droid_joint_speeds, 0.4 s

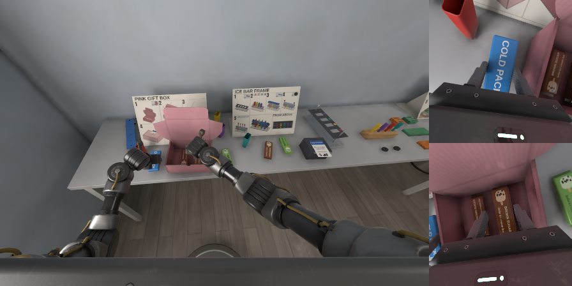R joints 37 -12 -50 60 1 -68 51, 625 93 945, 52 10 -85, 3 -99 -10, 57. L joints 12 15 -1 93 -32 -70 42, 584 329 919, 52 6 -85, 12 -99 0, 56. Torso joints 928. Base. Head 0 50. Camera 128 2 1619, 64 0 -77, 0 -100 0

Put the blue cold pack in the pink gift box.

[-0.03, 0.38, -0.06, 0.70, 0.11, -0.28, 0.00, 0.35, 0.21, -0.30, -0.10, 0.19, -0.13, -0.46, 0.05, 0.54, 0.000, 0.000, 0.000, 0.000, 0.00, 0.00]
